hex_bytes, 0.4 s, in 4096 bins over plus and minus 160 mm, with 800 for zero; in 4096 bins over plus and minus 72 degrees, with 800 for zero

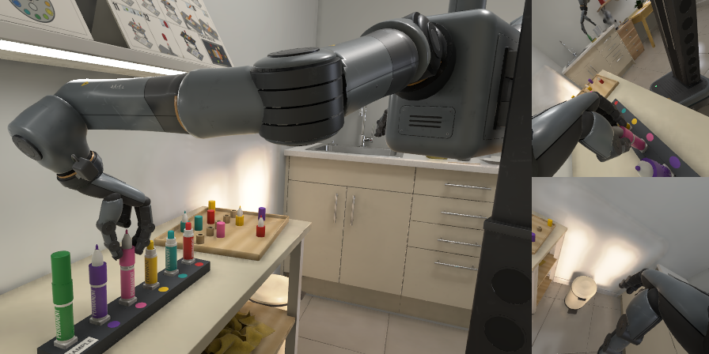R 446 76 1306, 0 100 0, -70 0 71, 96, tips 17 -13 122, 29 106 123, 6 107 125, -18 107 121. L -220 239 592, 1 100 0, -59 0 -80, 18, tips 17 -30 123, 25 -64 124, 6 -64 125, -14 -43 56. Base. Camera 358, 1 18 98, 100 -4 0

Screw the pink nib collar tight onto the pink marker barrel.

8008008008008008000008008008008008008008008008008008008007FC7F27F77F97F94ACC127FE84F80B8027C28118007BD80A800800800800800800
